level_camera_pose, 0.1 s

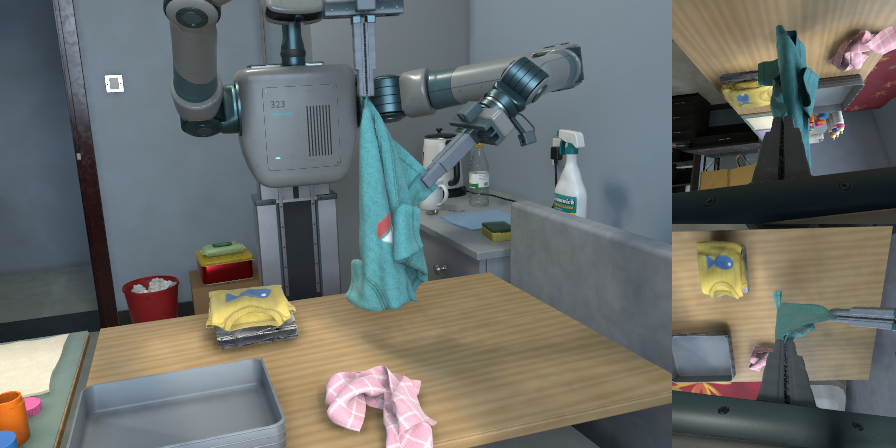R 49 20 1081, 0 100 0, 99 0 10, 2. L 157 187 1128, -74 63 -23, 31 1 -95, 3. Base. Camera 478, -1 23 97, 100 5 0
R512505520500600500599500510002 L539547532426563477531501405003 B500500500

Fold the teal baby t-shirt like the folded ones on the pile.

R512506520500600500596500528006 L543544531431570479530501405002
